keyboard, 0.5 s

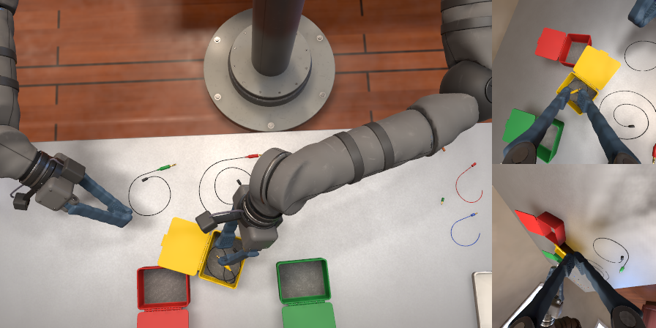R -237 843 32, 67 62 -42, -18 68 71, 0. L -37 827 -32, -36 83 -43, -21 37 90, 16. Camera 929, 0 99 16, 100 0 0

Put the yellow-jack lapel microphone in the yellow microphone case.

L> d5 f2 w9 i2 q18 j10 z46
